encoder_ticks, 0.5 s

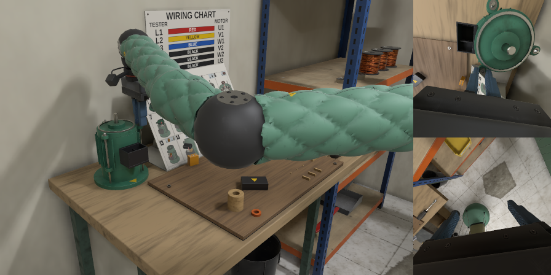R joints 86 53 -61 112 -82 115 -119, 686 -276 1133, 0 0 -100, 0 -100 0, 110. L joints 52 86 -43 81 86 -98 106, 630 876 973, 0 0 -100, 92 39 0, 15. Torso joints 583. Base. Camera -301 958 1296, 89 -27 -38, -29 -96 0
3030,2647,1358,3323,1115,3357,689,110,2640,3030,1557,2970,3032,932,3259,15,583,0,0,2048

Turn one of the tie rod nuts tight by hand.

3031,2646,1358,3323,1116,3358,690,110,2631,3035,1563,2974,3033,935,2781,7,583,0,0,2048
